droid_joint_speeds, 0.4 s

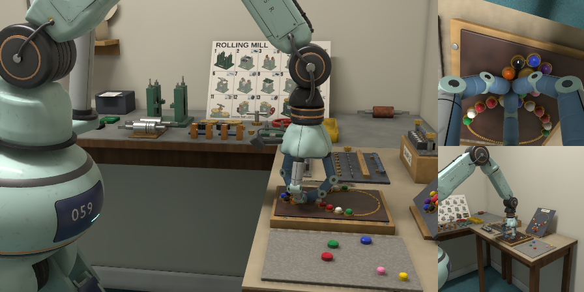R joints -13 35 102 -4 35 -71, 467 118 22, -1 0 -100, 5 100 0, 6, tips 0 -11 133, 9 6 133, -10 5 133. Torso joints 253. Camera 682 -789 367, -38 89 -25, 92 39 -1

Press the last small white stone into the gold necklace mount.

[0.00, -0.03, 0.00, 0.00, 0.03, 0.00, 0.84, 0.000, -0.044, 0.014, 0.047, 0.026, 0.020, -0.047, 0.029, 0.020, 0.000]
